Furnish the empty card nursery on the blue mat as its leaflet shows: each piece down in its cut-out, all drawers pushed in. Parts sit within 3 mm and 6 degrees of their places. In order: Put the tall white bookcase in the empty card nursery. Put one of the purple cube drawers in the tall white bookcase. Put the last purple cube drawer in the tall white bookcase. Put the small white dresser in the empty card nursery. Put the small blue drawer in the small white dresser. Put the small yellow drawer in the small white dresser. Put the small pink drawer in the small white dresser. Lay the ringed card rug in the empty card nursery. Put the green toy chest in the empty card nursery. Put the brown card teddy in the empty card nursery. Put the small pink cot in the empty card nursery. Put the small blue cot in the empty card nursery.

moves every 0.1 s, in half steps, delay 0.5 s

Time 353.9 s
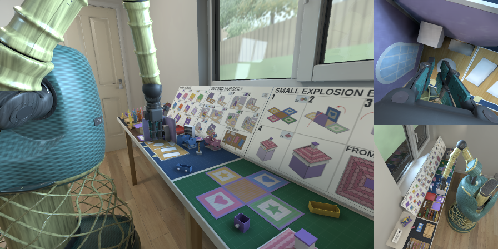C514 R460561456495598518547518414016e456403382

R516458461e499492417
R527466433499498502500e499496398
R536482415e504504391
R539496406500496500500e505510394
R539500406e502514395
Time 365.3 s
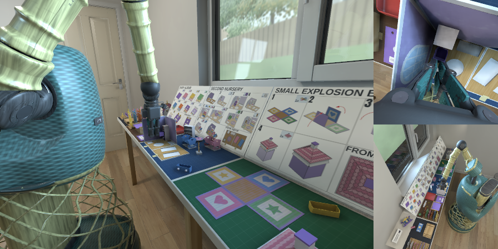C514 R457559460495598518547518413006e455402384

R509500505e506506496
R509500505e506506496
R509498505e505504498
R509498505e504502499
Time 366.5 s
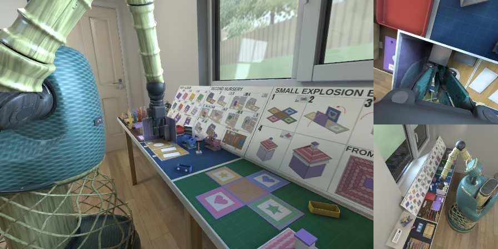C514 R463559463495598518547518413006e459405382

hold
hold
R498500499
R493498496
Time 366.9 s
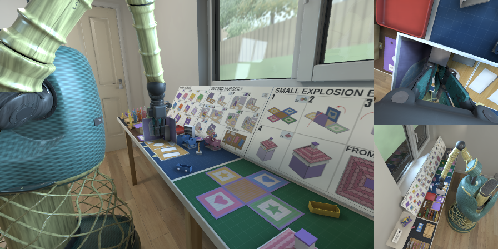C514 R463559463495598518547518413011e459405382

R491496490
R490492486
R491486478
R493482472e490488467
R496482475e495490466
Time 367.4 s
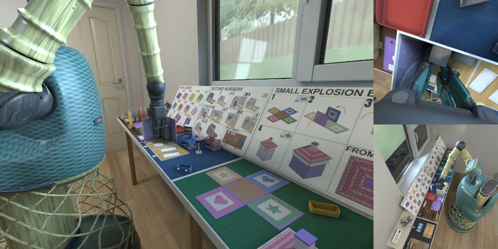C514 R462559463495598518547518413016e458405382

R498488482e495494477
R499494491e498498487
Re499500496
hold
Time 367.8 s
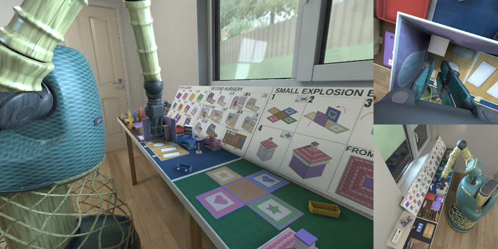C514 R460556458495598518547518413016e456402378

hold
R500480500500500500540
R500460500500500500540e490490463
R500436500500500500540e483484444
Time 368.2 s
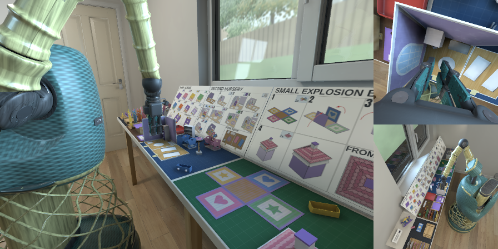C514 R460555456495598518547518413016e455401374

R504420501498500499531e480486434
R520416509496494499500
R538428519494488498500
R563462532492480497500
R581494541491476497500e555540523
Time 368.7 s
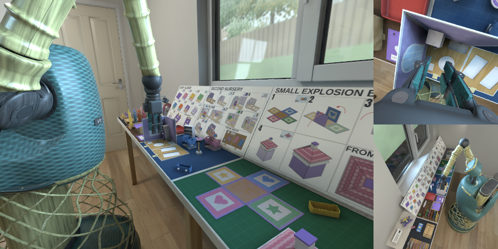C514 R460549456495598518547518413056e453399367

R589512543491474497500e563548539
R589518541489474494500e556546547
R588520541490472492500e548546552
R585526542492474493500e543544553
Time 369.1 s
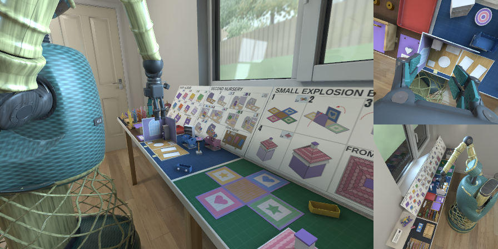C514 R466532458496599515552515416076e454400359

R574544536494478494500e540544556
R556560528494484494500e537544553
R531558515496490494500
R511542506
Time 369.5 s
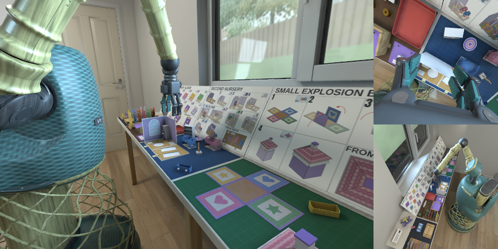C514 R485534467496600506568507427076e466410368

R502526501
R500516500
hold
hold
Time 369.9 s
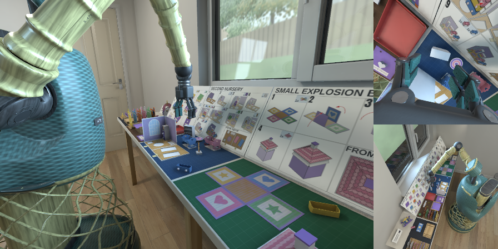C514 R500545474499600500578501438076e474420378

hold
hold
hold
hold
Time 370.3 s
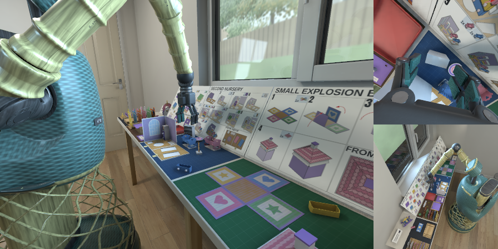C514 R500549474500600500579500438076e475421380

hold
R498510499500500500492
R498518499
R498520499
R501516498
R501512498
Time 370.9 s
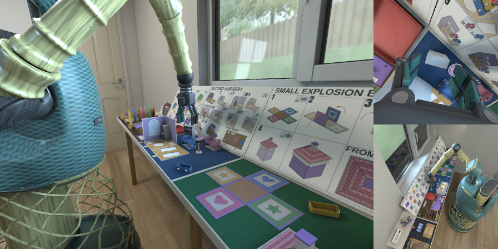C514 R500549474500600500579500438076e475421380

R500508500
hold
hold
hold
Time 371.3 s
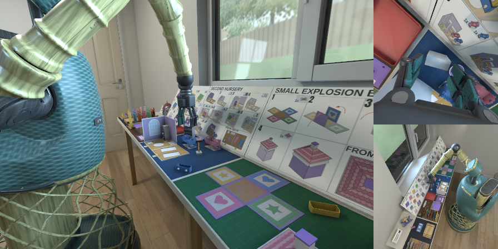C514 R500553474500600500579500438068e476422382

R500500500500500500485
hold
hold
R500500500500500500496
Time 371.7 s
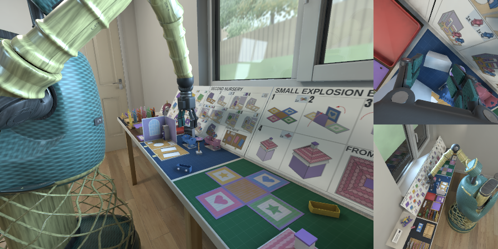C514 R500554474500600500579500438068e476422382

hold
hold
R500494500
R500486500
R498478499
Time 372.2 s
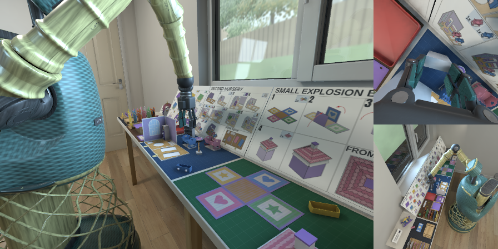C514 R500554474500600500579500438054e476422382

R500474500e497494484
R500478500e499496485
Re500498494
hold
R499500502
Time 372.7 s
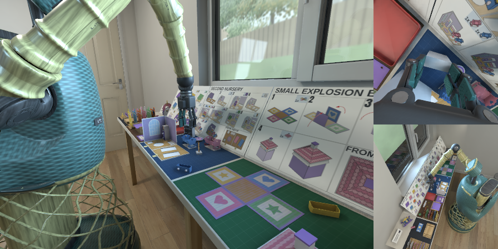C514 R500552474500600500579500438054e475421381

hold
R500488500
R500470500
R500446500
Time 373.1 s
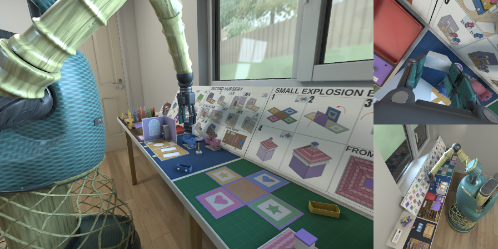C514 R500549474500600500579500438054e475421379

R498424499
R492412493500502500500e473468461
R479412480500508500500
R462428464499516502500
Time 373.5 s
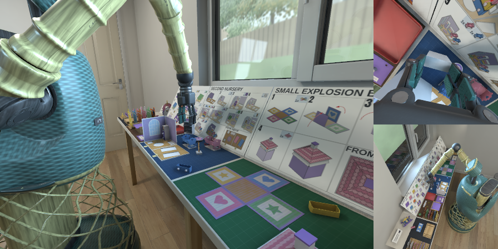C514 R500547474500600500579500438054e474419378

R442450448499522502500
R430470438499526502500
R426480432499530502500e438452447
R426486432499530502500e437456449
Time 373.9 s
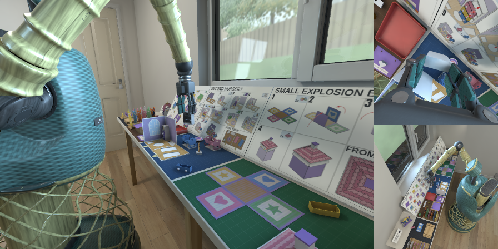C514 R498530473501600501578500437054e467411371

R424492432499530502500e436458453
R435518442499524502500e452470473
R455556459499518502500e483488507
R477586480499510502500e510504537
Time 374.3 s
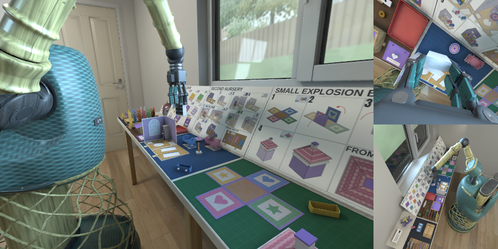C514 R484520459501600501564500423054e454400360

R491598495e529516557
R502596505e538524568
R514592515e544530576
R521572524e538530568
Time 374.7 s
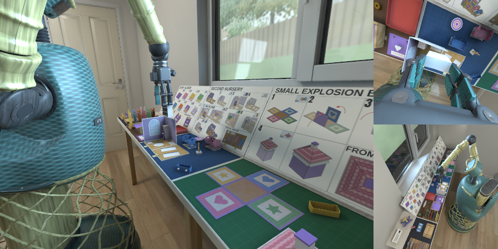C514 R471522448501600502550501413054e444393355

R521542524e526524547
R517518519e514514526
R513506513e508508513
R507504509e504506508
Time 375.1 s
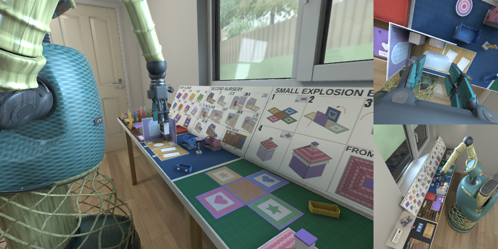C514 R470543447500600501547501412054e452398369

Re501502503
hold
hold
hold
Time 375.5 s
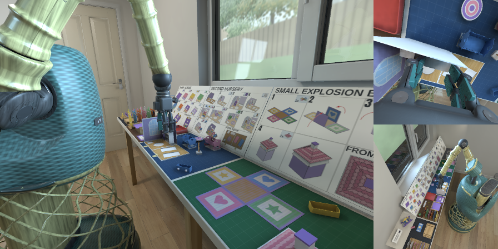C514 R474552452500600501547501412054e456402376

hold
hold
hold
R499500502
R501502504500502500500
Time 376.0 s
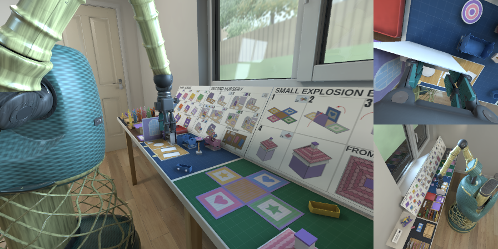C514 R475552453500600501547501412054e456402376

R501504504
R501504503
R500504500
R500506500
R500506500
R500506500
hold
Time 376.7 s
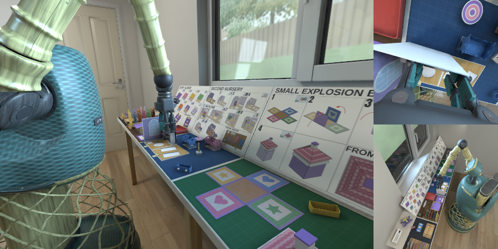C514 R475553453500600501547501412054e457403378

R500502500
hold
hold
R500502500500500500510
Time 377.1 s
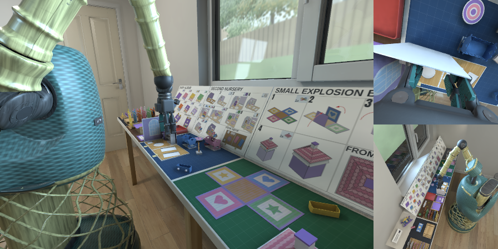C514 R475554453500600501547501412054e457403378

R500502500500500500505
hold
hold
R498496499
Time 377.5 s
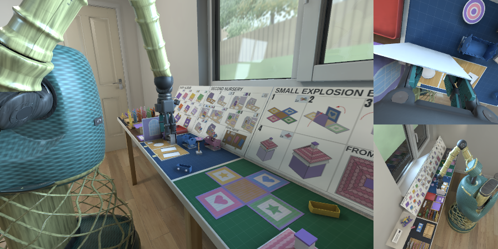C514 R475554453500600501547501412055e457403379

R498490499
R498484499
R495480496e493492483
R488478492e488488479
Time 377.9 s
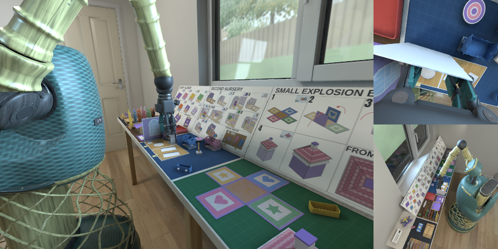C514 R475554453500600501547501412059e457403379

R481476487e483484477
R481480487e483486481
R486486491e487490487
R493494496e494496492
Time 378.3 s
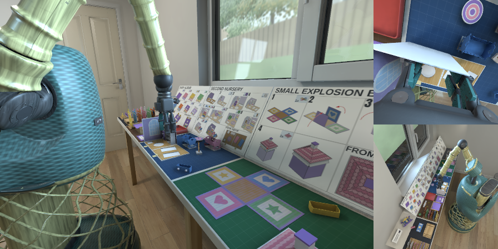C514 R474551453500600501547501412060e456402376

R497498497e499500496
Re501500498
hold
hold
